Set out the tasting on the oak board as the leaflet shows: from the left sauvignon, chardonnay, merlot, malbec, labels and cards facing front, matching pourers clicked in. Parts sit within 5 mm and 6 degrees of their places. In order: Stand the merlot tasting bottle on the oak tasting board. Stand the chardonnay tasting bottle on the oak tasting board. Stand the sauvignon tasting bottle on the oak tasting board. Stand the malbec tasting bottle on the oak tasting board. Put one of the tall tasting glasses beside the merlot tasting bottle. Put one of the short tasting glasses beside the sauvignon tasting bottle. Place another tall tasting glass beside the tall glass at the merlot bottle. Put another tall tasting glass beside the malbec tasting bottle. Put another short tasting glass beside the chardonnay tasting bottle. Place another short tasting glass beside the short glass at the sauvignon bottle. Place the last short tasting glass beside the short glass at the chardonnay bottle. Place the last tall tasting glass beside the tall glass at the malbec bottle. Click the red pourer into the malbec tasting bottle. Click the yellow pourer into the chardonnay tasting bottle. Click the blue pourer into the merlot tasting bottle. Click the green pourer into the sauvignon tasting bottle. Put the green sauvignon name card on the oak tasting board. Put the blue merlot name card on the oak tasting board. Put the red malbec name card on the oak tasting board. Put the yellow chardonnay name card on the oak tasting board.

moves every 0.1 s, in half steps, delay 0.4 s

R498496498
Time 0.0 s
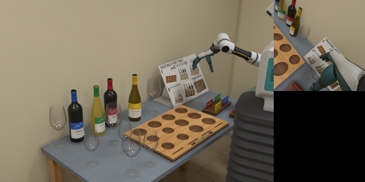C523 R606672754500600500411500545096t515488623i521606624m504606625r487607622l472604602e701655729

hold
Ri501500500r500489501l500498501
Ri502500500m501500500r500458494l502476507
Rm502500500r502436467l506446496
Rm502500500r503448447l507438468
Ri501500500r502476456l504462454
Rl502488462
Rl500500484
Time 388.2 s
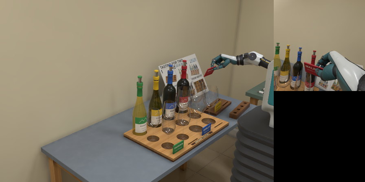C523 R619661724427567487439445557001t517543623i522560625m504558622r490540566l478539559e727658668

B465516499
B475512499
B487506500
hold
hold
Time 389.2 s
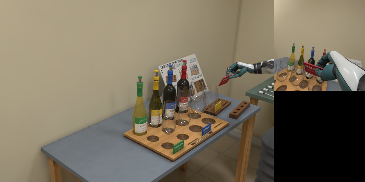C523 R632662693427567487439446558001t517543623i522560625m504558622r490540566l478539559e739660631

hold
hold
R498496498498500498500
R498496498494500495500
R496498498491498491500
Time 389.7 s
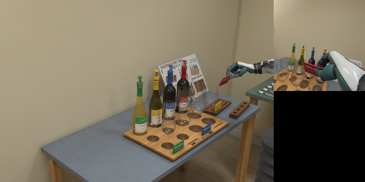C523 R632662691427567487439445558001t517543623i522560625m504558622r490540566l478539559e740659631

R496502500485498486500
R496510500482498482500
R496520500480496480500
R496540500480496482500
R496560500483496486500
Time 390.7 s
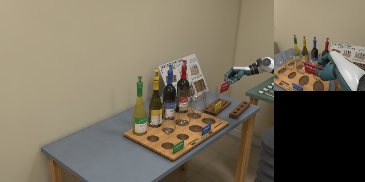C523 R632673692441575469429471564001t517543623i522560625m504558622r490540566l478539559e728665632

R502606496516500518500
R500604496518500520500
R502602496518500520500
R502588496516500518500
R500568496513500513500
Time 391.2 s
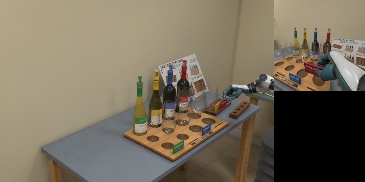C523 R632700692435571473431461561001t517543623i522560625m504558622r490540566l478539559e725674625

R500544496509500507500
R498526496
R500510496502500500500
hold
R500496498
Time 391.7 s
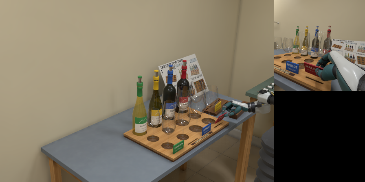C523 R632723692425564482439444555001t517543623i522560625m504558622r490540566l478539559e718678622

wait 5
R502494498
hold
hold
hold
R496500500
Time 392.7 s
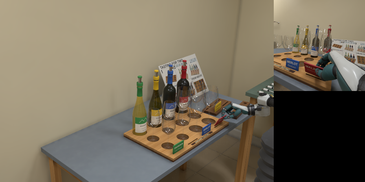C523 R632725692425563483439442554001t517543623i522560625m504558622r490540566l478539559e715679623

R496504502
R498504498
R505502492
R509502491
R509502491498500500500
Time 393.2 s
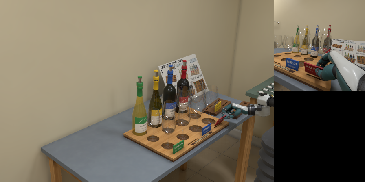C523 R632726692425564483439442554001t517543623i522560625m504558622r490540566l478539559e715679623

R502498496494498495500
R498496502491498491500
R493492507489500487500
R493494509488502483500
R489494507486502476500
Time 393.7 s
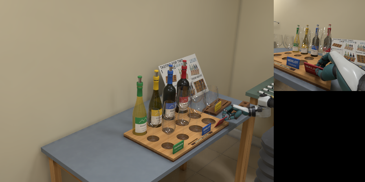C523 R633727691425563482439443555001t517543623i522560625m504558622r490540566l478539559e715679623

R485496506485502472500
R481496506483502470500
R481498506485502472500
R483500506485502474500
R487502507484500480500
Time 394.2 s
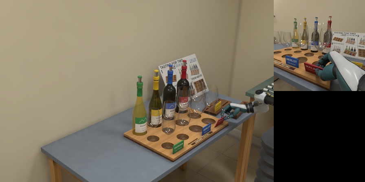C523 R632727693435572475432459561001t517543623i522560625m504559622r490540566l478539559e713679623

R491498505489500489500
R498496500496500496500
R500496496
hold
hold
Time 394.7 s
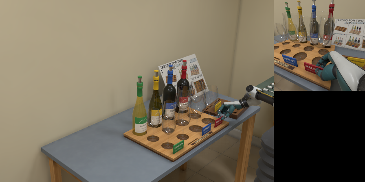C523 R628728695450579464426483565001t517543623i522560625m504558622r490540566l478539559e703678626

hold
Rt500503499i500498499m500499499
Rt500499500i500499500m500499500
Rt500498500i500502500m500502500
Rt500496500i500505500m500504500
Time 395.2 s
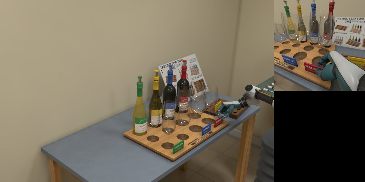C523 R628728695451579464426485566001t517543623i522560625m504558622r490540566l478539559e702677626

R502488498t499485500i500512500m500512501
R502480498504500502500t499483501i501510501m501511502
R504472498507500509500t499486501i501504500m502506502
R506470497511500513500t499493501i501500501
R510470497514500516500i501499500m502500501
R511474495514500516500
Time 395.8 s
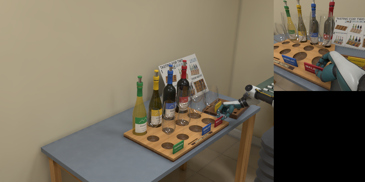C523 R628728695451579464426485566012t517538623i522566625m503563622r490540566l478539559e702677626

R523476492511500509500
R535476492506498499500
R550476499501496486500
R559480510501496476500
R562484521499494470500
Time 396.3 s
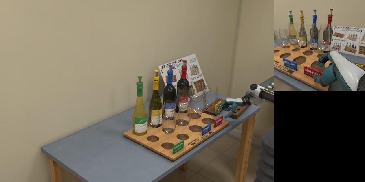C523 R630722695443577471428471563031t515524624i524570625m506570625r490540566l478539559e710678624

R558490522499494468500
R548492521499494472500
R538494518499494476500
R527494513500496482500
R515496506501496488500
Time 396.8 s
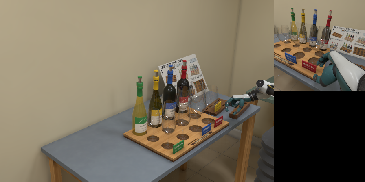C523 R643718697455585472423479560032t515523624i524570625m506570625r490540566l478539559e720675626

R508496501501498494500
hold
hold
hold
B502499500
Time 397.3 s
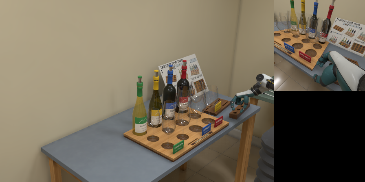C523 R653717702472591470418494557032t515523624i524570625m506570625r490540566l478539559e718671630

B509495500
B518489501
B527484501
B534480501
B540476501
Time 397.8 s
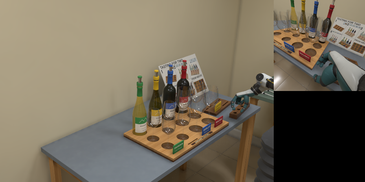C523 R653717702473591470418495557032t515523624i524570625m506570625r490540566l478539559e718671631

B543474501
B545474501
B543475501
B540477502
B535479502
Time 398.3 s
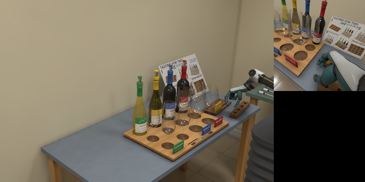C523 R647717722473591469418495557032t515523624i524570625m506570625r490540566l478539559e713671648

B527484501
B518489500
B509495500
hold
hold
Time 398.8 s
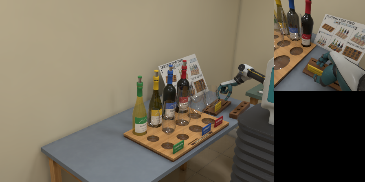C523 R639718747473591469417495556032t515523624i524570625m506570625r490540566l478539559e706671673

hold
hold
hold
hold
hold
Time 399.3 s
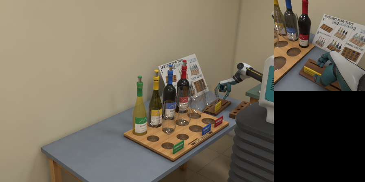C523 R639717749473591470417495556032t515523624i524570625m506570625r490540566l478539559e705671679

hold
hold
hold
R500496498500502500500
R500498498500504500500
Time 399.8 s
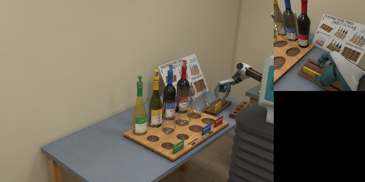C523 R639718750473591469417495556032t515523624i524570625m506570625r490540566l478539559e704671679

R502502496500508500500
R504508496500510500500
R502510496
R500508498
R500506498500502500500
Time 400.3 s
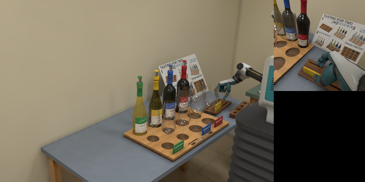C523 R639718750473591470418495558032t515523624i524570625m506570625r490540566l478539559e705671679

hold
hold
hold
hold
R498506496
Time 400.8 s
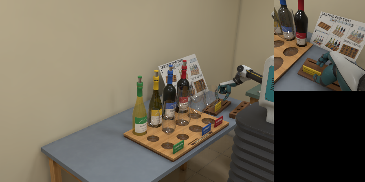C523 R639720750471591471421495561032t515523624i524570625m506570625r490540566l478539559e705673677

R500518498
R500530498
R500534498
R500530498
R498518498
R498508498
hold
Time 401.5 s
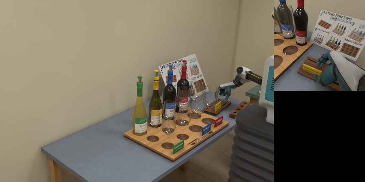C523 R639724750471591471421495561032t515523624i524570625m506570625r490540566l478539559e704673677

hold
hold
hold
Rt499501501i499498500m499498500
Rt499504500m499497499
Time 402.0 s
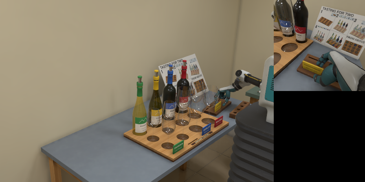C523 R639730750471591471421495561032t515524624i524570625m506570625r490540566l478539559e701674677

Rt500505500i499498500m499496499
Rt501506499i499498500m499497499
Rt501506500i500498500m499497500
Rt501505500i500497500m499497500
Rt501505499m499497499
Rt501506499i500497500m499497499
Rt501506499i499497499m500497499
Ri499496499m500497499
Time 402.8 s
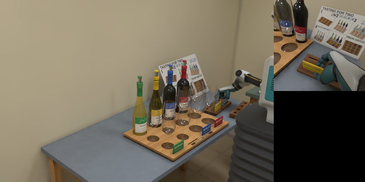C523 R639730750471591471421495561020t515531624i522567625m505565624r490540566l478539559e701674677

Rt500504499m500497499
Rt500504499i500497499m500497499
Rt501504499i500497499
Rt501503500m500498500
Rt500503500i500498500m500498500
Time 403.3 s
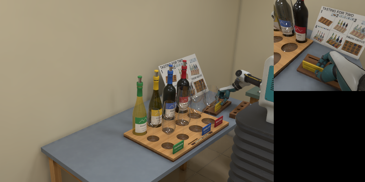C523 R639730750471591471421495561008t517538623i522562624m504561623r490540566l478539559e701674677

R500492496
R498484496t499504499
R497474494502500502500t499506498i500498500
R493460493504500504500t500507497
R489444489505502509500t500508496i500497499
R484424484507504513500
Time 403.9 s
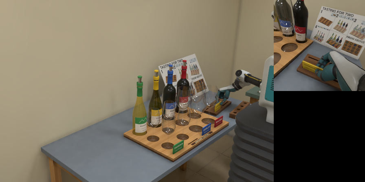C523 R639729750471591471421495561003t517541623i522559624m504559623r490540566l478539559e701674677

R476406481508504517500
R470396477510504519500
R468394477512504519500
R467392474514504522500
R465392474514504524500
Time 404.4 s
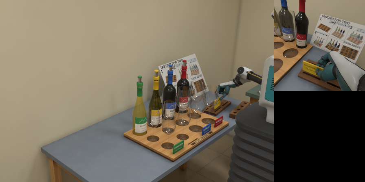C523 R637718749466591474423489562001t516543622i522560624m504559623r490540566l478539559e709673675

R465394474514504522500
R465394474514502522500
R464396476514502522500
R468404477512504519500
R472418479510504517500
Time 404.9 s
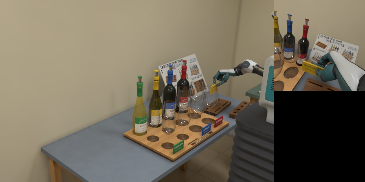C523 R628692744450585486429468563001t516543622i522560624m504559623r490540566l478539559e722668675

R478436484509502513500
R483458488507500509500
R491476493
R496488496502500502500
R498494498
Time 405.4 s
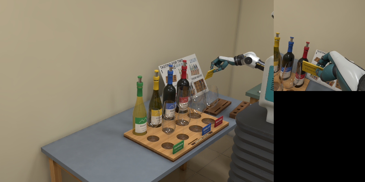C523 R620667739436577497437450560001t516543622i522560624m504559623r490540566l478539559e726664676

hold
hold
hold
hold
R496498498
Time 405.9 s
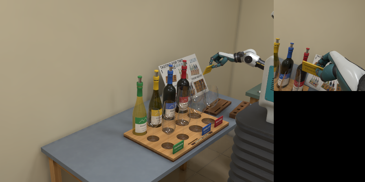C523 R618662738433574500440446558001t516543622i522560624m504559623r490540566l478539559e725664676

hold
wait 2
B499502500
B497506500
B494513500
B490520500
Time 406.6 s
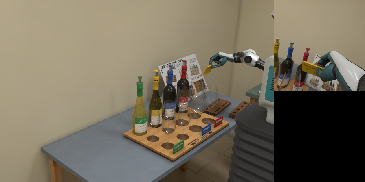C523 R617662738433574500440446558001t516543622i522560624m504559623r490540566l478539559e724664676

B487527500
R497494490 B484533500
B481539500
B479543500
B477547500
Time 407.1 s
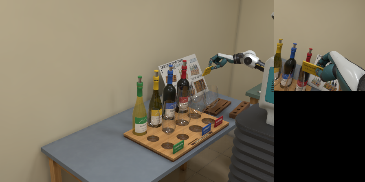C523 R615662731433574499440446559001t516543622i522560624m504559623r490540566l478539559e722665670

B476550501
B475552501
B474553500
B474554500
B475553500
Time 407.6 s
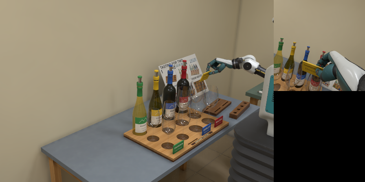C523 R607662706433574499440446558001t516543622i522560624m504559623r490540566l478539559e715665647

B475551500
B476549500
B478545500
B480541500
B482537501
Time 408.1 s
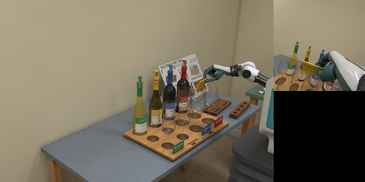C523 R596662675433574500440446558001t516543622i522560624m504559623r490540566l478539559e704665617

B485531501
B488525500
B491518500
B494511500
hold
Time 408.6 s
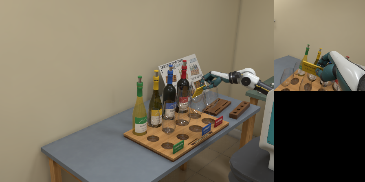C523 R588662650433574499440446558001t516543622i522560624m504559623r490540566l478539559e696664591

hold
hold
hold
hold
hold
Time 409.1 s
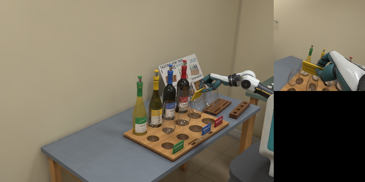C523 R586662643433574499440446558001t516543622i522560624m504559623r490540566l478539559e693664582

hold
hold
hold
hold
hold
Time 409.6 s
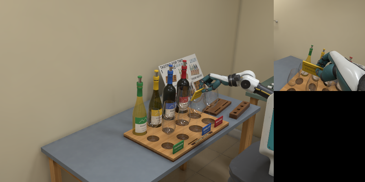C523 R586662643433574499439446558001t516543622i522560624m504559623r490540566l478539559e693665582

R498496498498500498500
R498496498494500495500
R498498502491500491500
R500502504485502486500
R499510506482502482500
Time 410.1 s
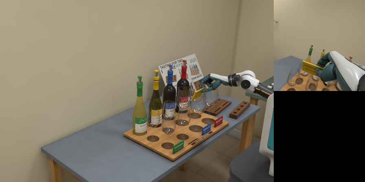C523 R586662643433574499439446558001t516543622i522560624m504559623r490540566l478539559e693664582

R499520506480502480500
R499540506480502482500
R499558506483502486500
R502580504
R504596502500502500500
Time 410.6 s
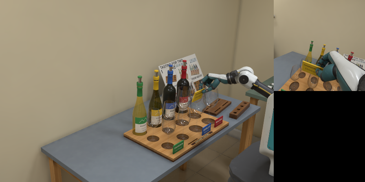C523 R586664644441580491435460564001t516543622i522560624m504559623r490540566l478539559e688665584

R504606500505502507500
R504606498511502511500
R502606496515502514500
R502606496518502516500
R502604496518500518500
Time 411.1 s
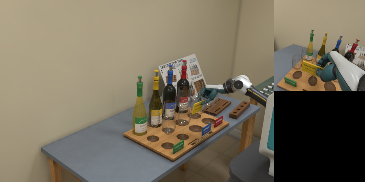C523 R587684646446583484434470568001t516543622i522560624m504559623r490540566l478539559e682672581

R502600496520500518500
R502586498518502516500
R502572498513502513500
R500544498507500507500
R498524496
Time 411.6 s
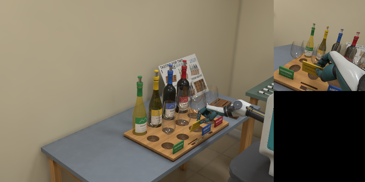C523 R587711646435576495439452563001t516543622i522560624m504559623r490540566l478539559e682681570

R498510496
hold
hold
hold
hold
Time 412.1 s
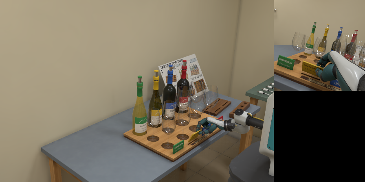C523 R587725646430571502444443560001t516543622i522560624m504559623r490540566l478539559e678683568

hold
hold
R500494498
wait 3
R496502500500498502500
R494506501
R498504498
R503502492500498500500
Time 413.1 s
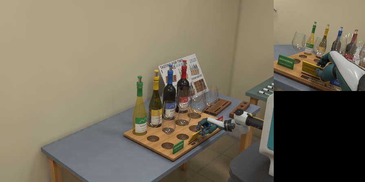C523 R587725646430571502443443560001t516543622i522560624m504559623r490540566l478539559e678683568

R507500491
R507500491
R502498496496500496500
R498496502493500491500
R493494507489500487500
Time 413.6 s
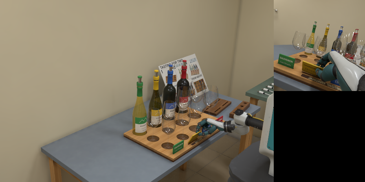C523 R587727646429571500443443559001t516543622i522560624m504559623r490540566l478539559e677683569

R493494509488502483500
R489494507486502478500
R483496506487502474500
R481498506487502472500
R483500506487502472500
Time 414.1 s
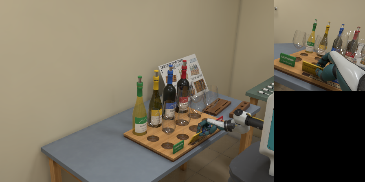C523 R588727646433574497440448561001t516543622i522560624m504559623r490540566l478539559e677683569

R485500506484502476500
R487500507486500480500
R494500503491500489500
R498498500496500496500
hold
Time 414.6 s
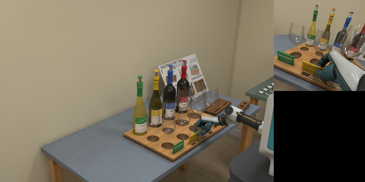C523 R585728648450586488432470567001t516543622i522560624m504559623r490540566l478539559e667685570

hold
hold
Rt500505498i500497499
Rt500502500i500499500m500499500
Rt500499500i500501500m500501500
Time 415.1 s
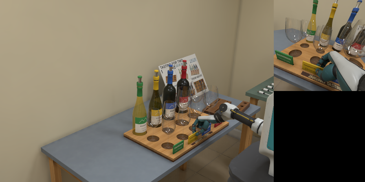C523 R584729649458589481430481569001t516543622i522560624m504559623r490540566l478539559e661684572

Rt500497500i500503500m500503500
Rt500496500i500505500m500505500
hold
Rt500492501i500502500m501502501
Rt499491501i501501500m502501501
Rt499491502i501501501m502501502
